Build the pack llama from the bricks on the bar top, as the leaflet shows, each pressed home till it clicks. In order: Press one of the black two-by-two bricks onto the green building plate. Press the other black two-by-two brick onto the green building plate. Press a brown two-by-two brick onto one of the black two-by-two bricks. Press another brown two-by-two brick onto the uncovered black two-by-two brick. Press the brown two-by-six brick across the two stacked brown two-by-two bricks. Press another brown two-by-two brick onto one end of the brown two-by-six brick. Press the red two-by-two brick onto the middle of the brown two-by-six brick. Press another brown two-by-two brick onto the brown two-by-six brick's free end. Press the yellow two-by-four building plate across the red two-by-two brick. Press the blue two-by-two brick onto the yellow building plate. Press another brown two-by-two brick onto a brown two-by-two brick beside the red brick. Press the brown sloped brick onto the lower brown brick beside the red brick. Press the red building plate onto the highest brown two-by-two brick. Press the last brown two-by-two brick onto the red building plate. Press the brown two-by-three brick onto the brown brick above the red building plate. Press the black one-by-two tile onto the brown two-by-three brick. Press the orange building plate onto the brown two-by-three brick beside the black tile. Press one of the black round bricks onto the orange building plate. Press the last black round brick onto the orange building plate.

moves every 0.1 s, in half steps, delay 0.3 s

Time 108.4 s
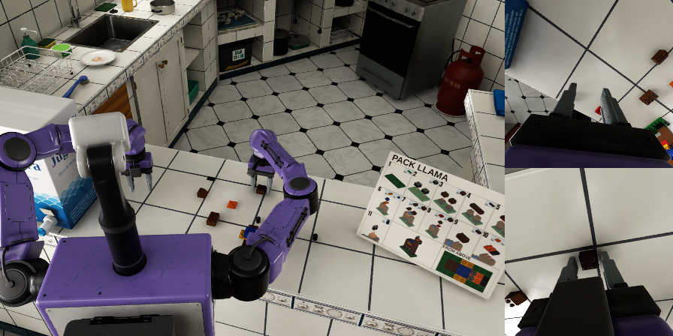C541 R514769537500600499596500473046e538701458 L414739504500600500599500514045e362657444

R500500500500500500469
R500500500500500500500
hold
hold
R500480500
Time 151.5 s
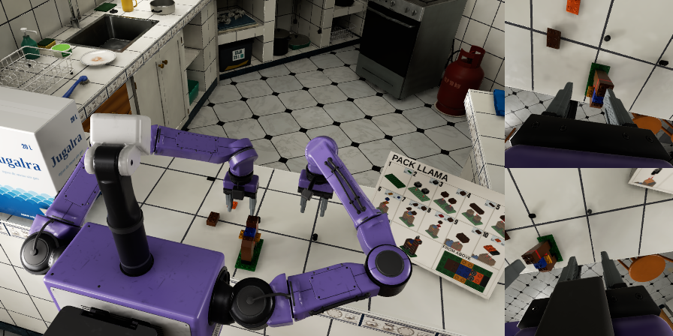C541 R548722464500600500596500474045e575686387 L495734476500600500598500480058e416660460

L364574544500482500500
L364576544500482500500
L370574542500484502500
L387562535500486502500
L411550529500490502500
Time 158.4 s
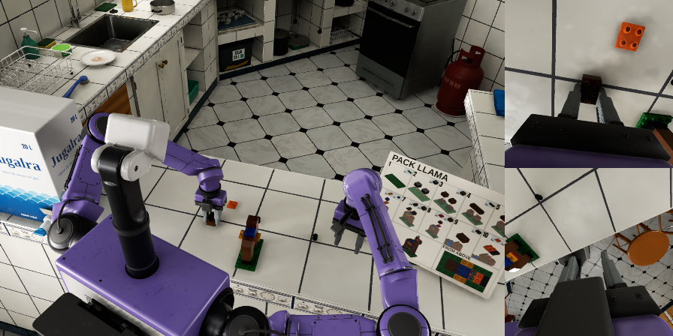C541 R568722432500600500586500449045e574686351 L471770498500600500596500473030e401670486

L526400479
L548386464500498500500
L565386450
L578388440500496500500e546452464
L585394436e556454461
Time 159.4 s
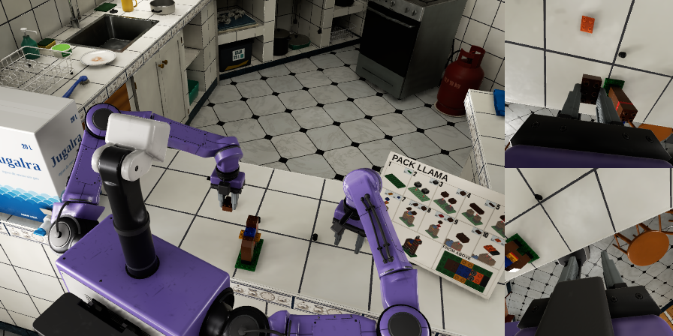C541 R568722432500600500586500449045e574686351 L488738486500600501597500475030e408657478

L552484462
L542502467500498498500
L535514472
L526516481
hold
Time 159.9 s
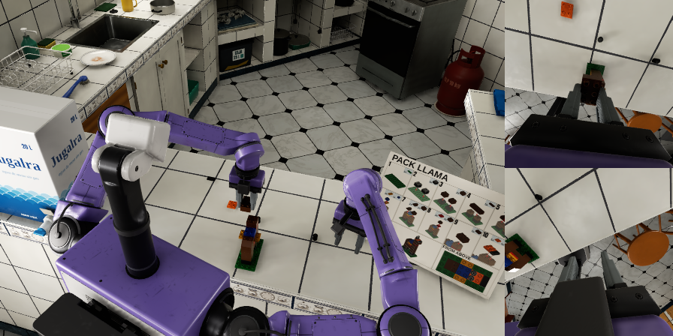C541 R568722432500600500586500449045e574686351 L501729475499600500597501476030e419654472

L507504495
hold
hold
hold
L498510500
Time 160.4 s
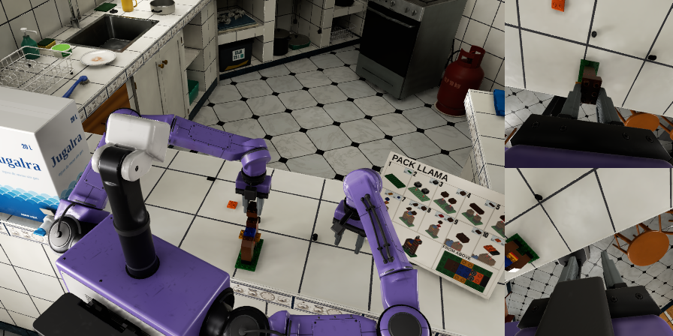C541 R568722432500600500586500449045e574686351 L505731472500600500597500477030e424656471

L498520498
L498528498
L498530498
L498528500
L500524500500502500500
L500524500
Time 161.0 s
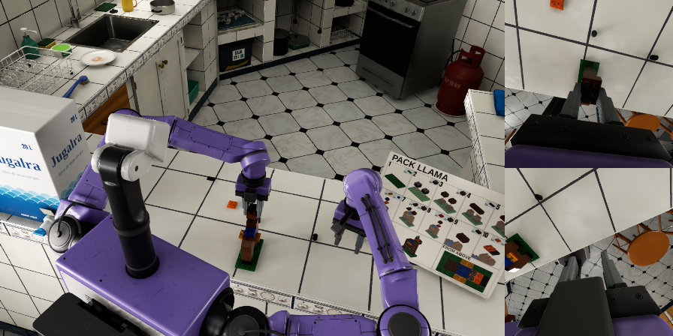C541 R568722432500600500586500449045e574686351 L505734472500600500597500477030e424656472

L500524500
L500524500
hold
L500518500
L500510500
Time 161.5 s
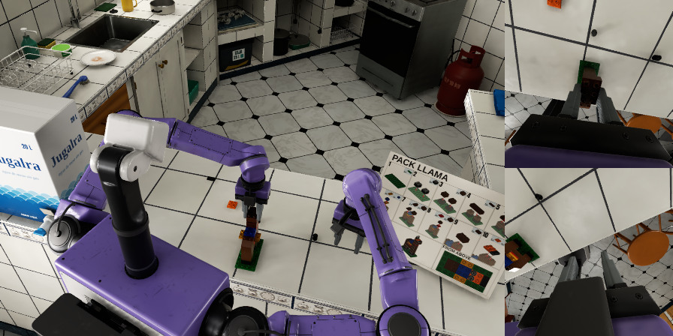C541 R568721432500600500586500449045e574686351 L505737472501600500597499476030e425658473

L500508500
hold
hold
hold
L498504500
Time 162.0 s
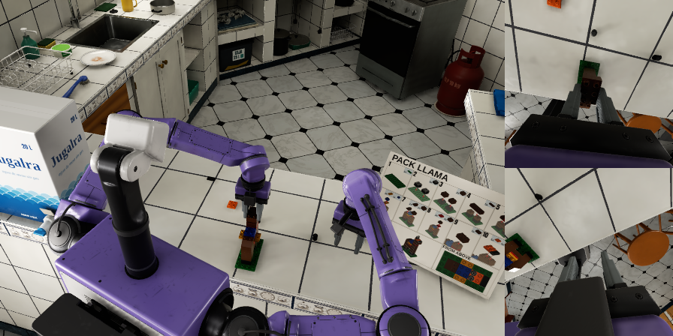C541 R568722432500600500586500449045e574686351 L505737472501600500597499476030e425658473

L498502500
hold
L498504500
L498506500
L498510500
L498516500
L498522500
L498524500
hold
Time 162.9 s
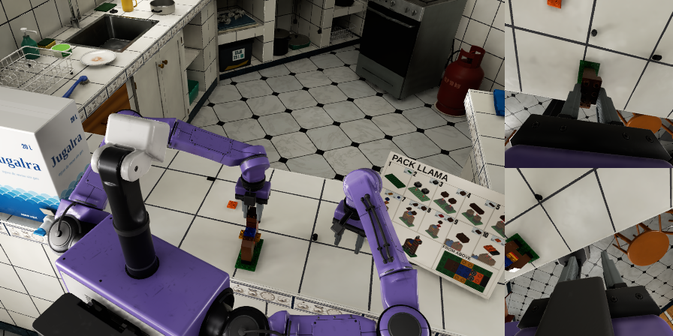C541 R568722432500600500586500449045e574686351 L505737472501600500597499476030e424658473

L498518500
L498510500
L498508500
hold
hold
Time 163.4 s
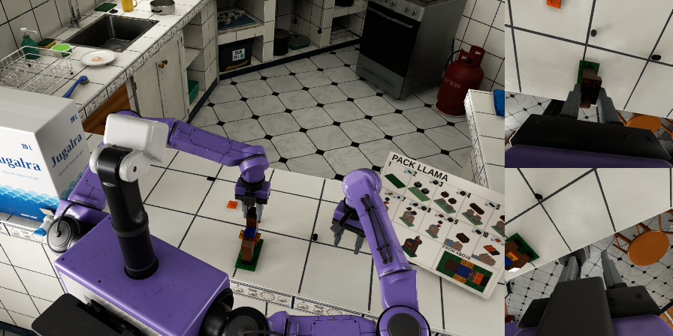C541 R568722432500600500586500449045e574686351 L505737472501600500597499476030e424658473

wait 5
L496508500
hold
L498508502
L500508502
L500506500
L500506498
L498508498
hold
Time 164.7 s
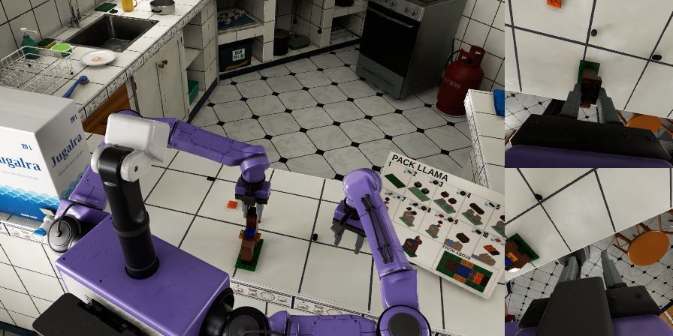C541 R568722432500600500586500449045e574686351 L505737472501600500597499476030e424658473

hold
L498506496
L496506496
L494506499
L494506501
L496508502
hold
L496506504
L499506506
L501508506
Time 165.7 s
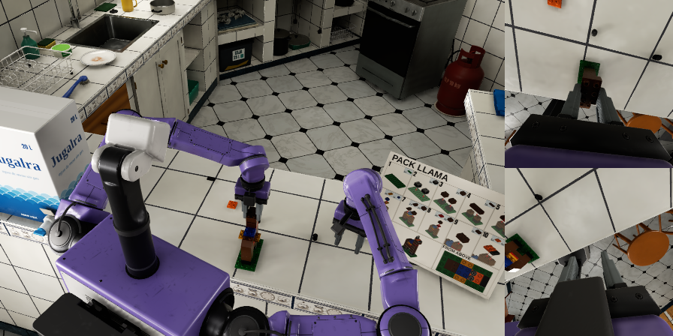C541 R568722432500600500586500449045e574686351 L505737472501600500597499476030e424658473

hold
L500506502
hold
L498508502
hold
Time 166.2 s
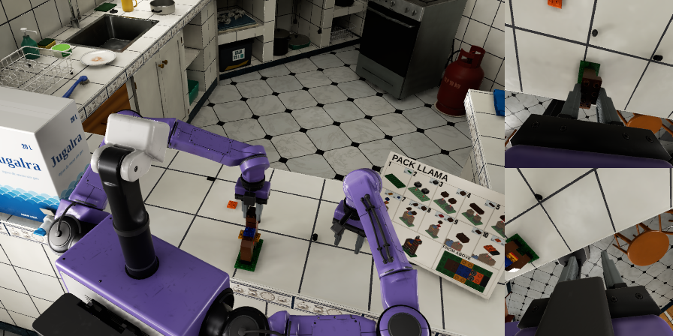C541 R568722432500600500586500449045e574686351 L505737472500600500597500476030e424658473

L498510502
hold
L498512502
hold
L498514502500500502500
L498514502
L498516502
L498516502
L498520502
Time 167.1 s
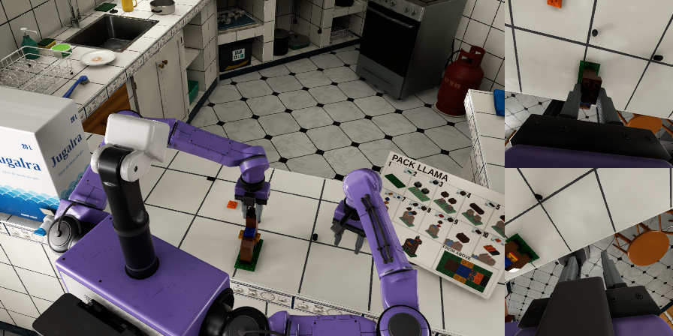C541 R568722432500600500586500449045e574686351 L505737472501600500597499476030e424658473

L498522502498500502500
hold
L498524502
L498524502498500504500
hold
L498526502498502504500
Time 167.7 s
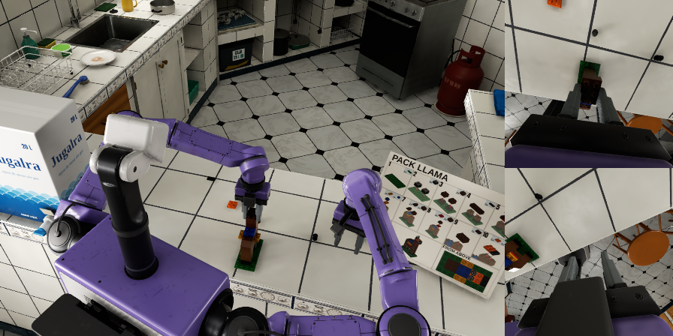C541 R568721432500600500586500449045e574686351 L505738472500600500597500476030e425658473

L502502504500500500500
hold
hold
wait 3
L500500502
L500500502500500500515
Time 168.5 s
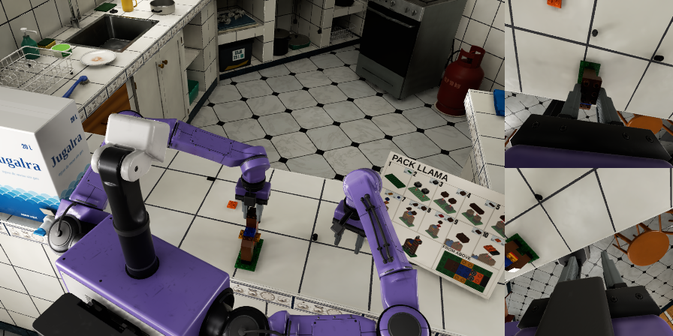C541 R568722432500600500586500449045e574686351 L505738473500600500597500476030e425658473

L500498502
hold
hold
hold
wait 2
L500480500
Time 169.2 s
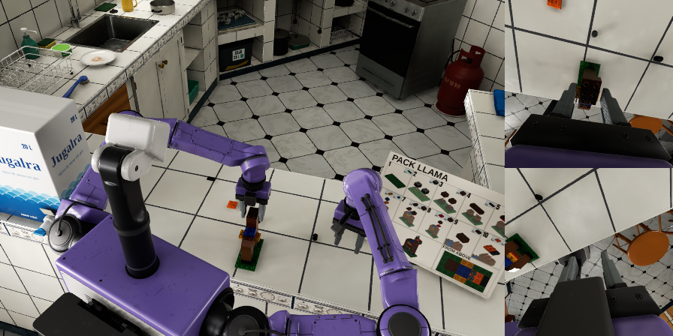C541 R568722432500600500586500449045e574686351 L505737473500600500597500476045e425658473

L496458504500500500513
L490446519
L482448536
L477464545
L474484551
L468504568
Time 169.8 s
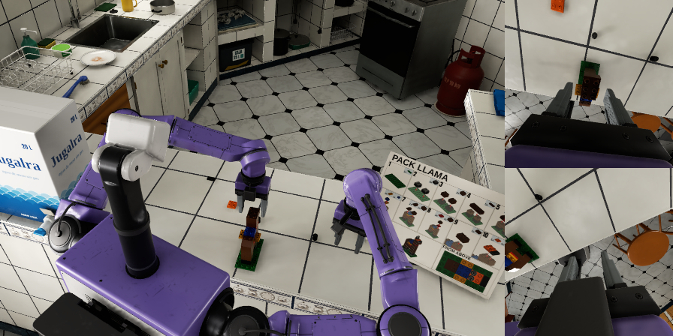C541 R568722432500600500586500449045e574686351 L505732474500600500597500476058e424657472

L456520590500502500500
L446536609
L438548622
L435556629
L435560633502502500500
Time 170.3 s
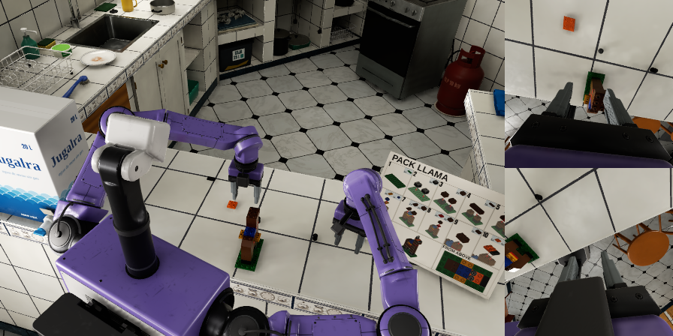C541 R568722432500600500586500449045e574686351 L499730486500600500597500476058e418657475

L435562631
L435562633
L435560633
L435560633500502500500
L435562633
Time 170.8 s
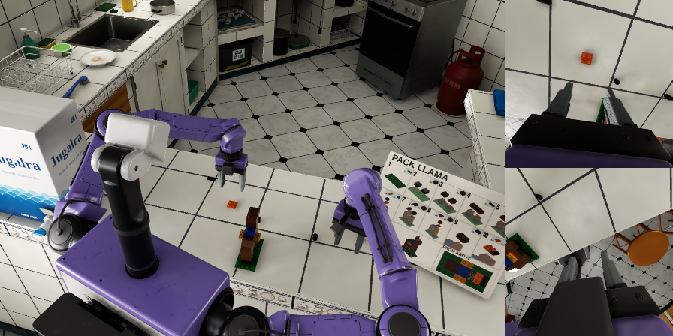C541 R568722432500600500586500449045e574686351 L487741510500600500597499474058e411664482

L435562631
L435560631502502500500
L438558624
L448548607
L459540583
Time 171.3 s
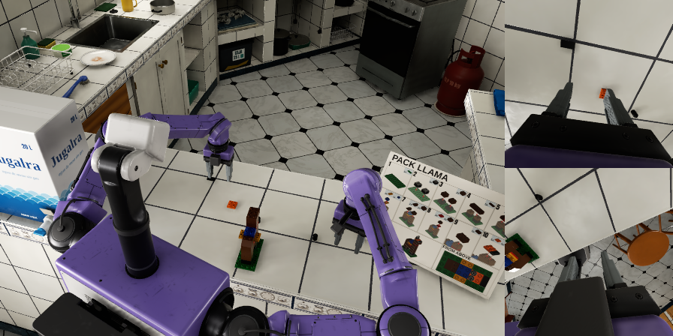C541 R568722432500600500586500449045e574686351 L475752535500600499596499473058e409674487

L474524551
hold
hold
L500500502
hold
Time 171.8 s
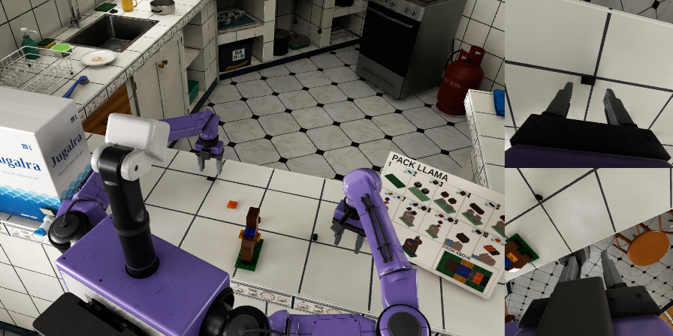C541 R568722432500600500586500449045e574686351 L466761553501600500596499473058e413687490

hold
hold
L500512500500500500492
L500526500500502500488
L500542500
L502550500
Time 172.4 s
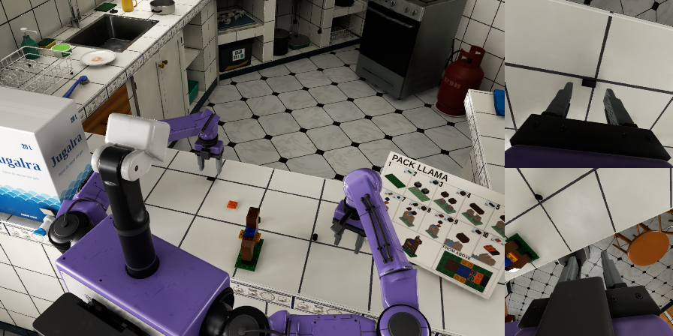C541 R568722432500600500586500449045e574686351 L466761553501600500596499473058e414687490

L502550500
L500544500
L500530500
hold
hold
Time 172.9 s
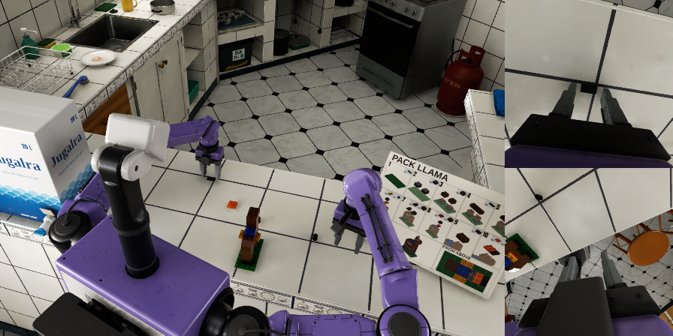C541 R568722432500600500586500449045e574686351 L467768553501600500596499472046e415691490

L500502500500500500460
L500502500500500500460
L500500500500500500460
L500500500500500500490
L500500500500500500490
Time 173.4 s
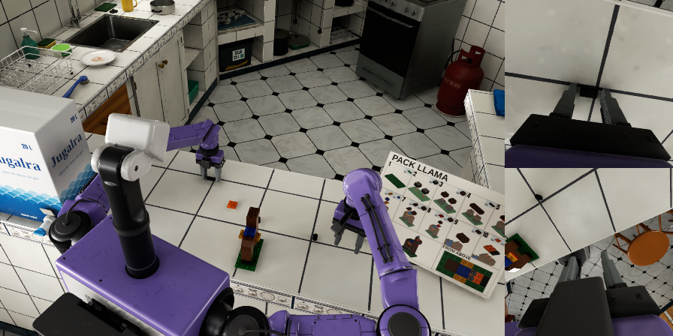C541 R568722432500600500586500449045e574686351 L467771553501600500596499472031e415694490

L500500500500500500490
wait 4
L500478498
L502454496
L510426481
L521410457e479424490
L538410427500498500500
L551416399
L559424382
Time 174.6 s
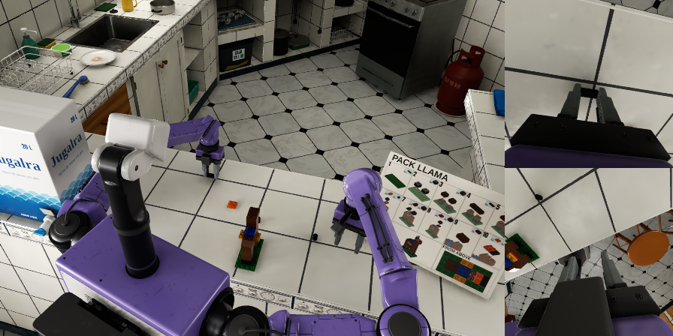C541 R568722432500600500586500449045e574686351 L467765552501600500596499472031e414690490

L564430374
L563432372498498500500
L565434371
L565432369
L567432369498498500500
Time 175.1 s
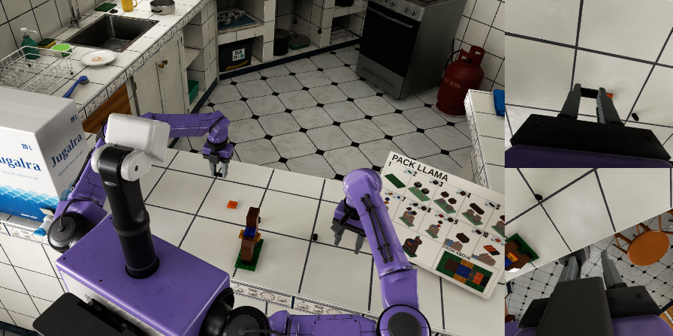C541 R568722432500600500586500449045e574686351 L476751536501600501596500473031e410675487

L567432369
L565434371500498500500
L565436371500498500500e535452458
L565440371
L560450378
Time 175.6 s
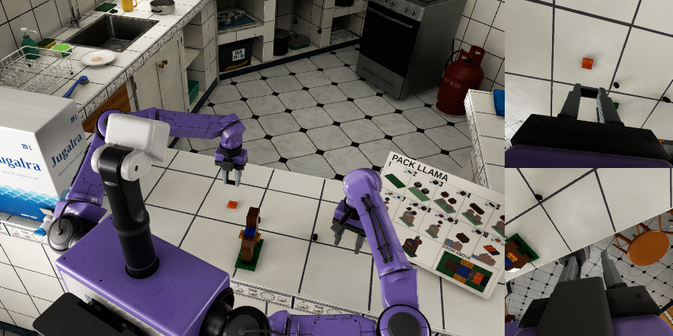C541 R568722432500600500586500449045e574686351 L489737509501600500597499474031e412664482

L556460391498498500500
L544476412
L533488436
L526504449
L521514457
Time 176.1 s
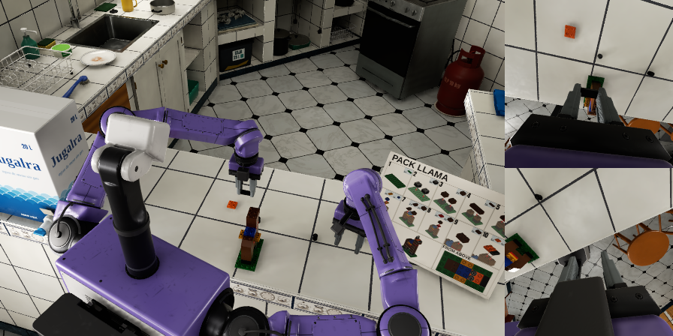C541 R568722432500600500586500449045e574686351 L501727486500600500597500475031e419656474

L516516466
hold
hold
hold
hold
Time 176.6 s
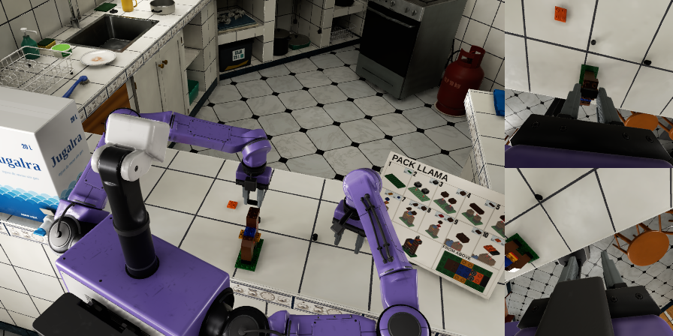C541 R568722432500600500586500449045e574686351 L506728477500600500597500476031e423656472

L501504508
L503506512
L504512514
L501518508
L500524504
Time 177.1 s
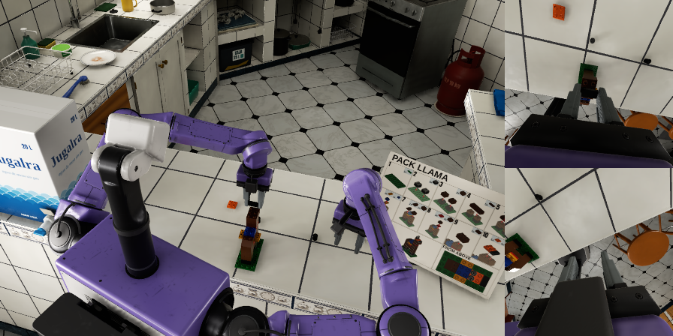C541 R568722432500600500586500449045e574686351 L506728477500600500597500476031e424656471

L498528500
L500526500
L500522500
L500518502
L500516500
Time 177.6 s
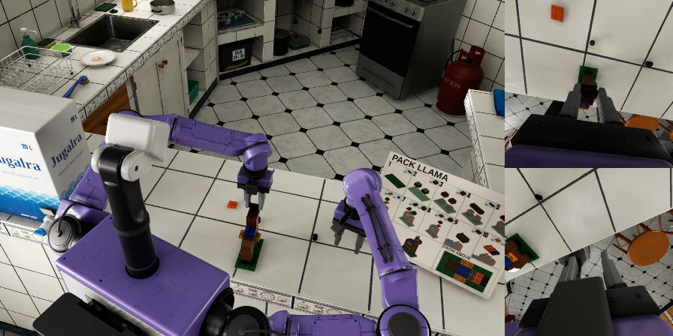C541 R568722432500600500586500449045e574686351 L507732478500600500597500476031e425658472

L498516500
hold
L498512500
L498508500
L498506500
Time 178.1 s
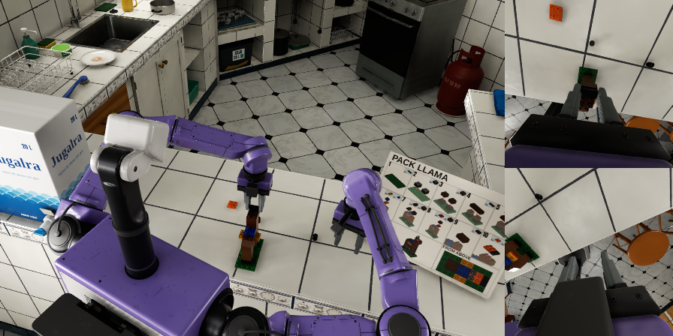C541 R568722432500600500586500449045e574686351 L507734478501600501597499476031e425658473

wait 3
L498512500
L498516500
L498520500
L498522500
L498524500
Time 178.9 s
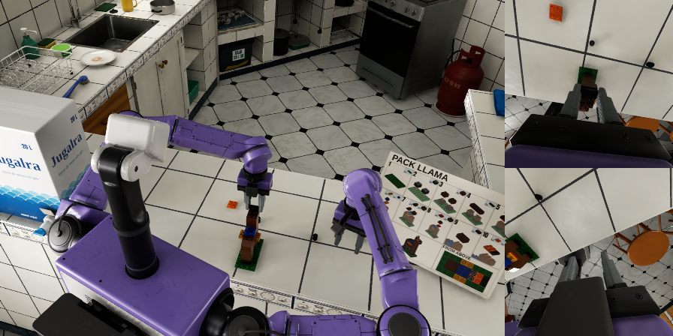C541 R568722432500600500586500449045e574686351 L507734478501600500597499476031e425659473

L498522500
L500514498
L500498498
hold
L500496498
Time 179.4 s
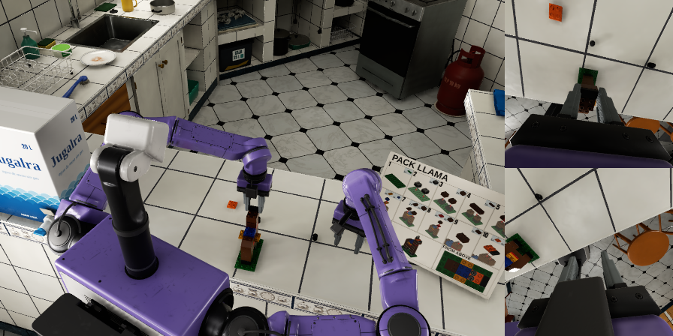C541 R568722432500600500586500449045e574686351 L506735478501600500597499476031e425659473

hold
hold
L500498500
hold
hold
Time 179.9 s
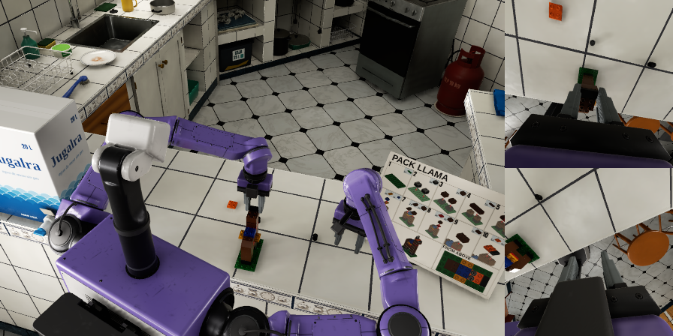C541 R568722432500600500586500449045e574686351 L507735478500600500597500476031e425659473

L500502500
L500506500
L500508500
L498510500
L498512500
hold
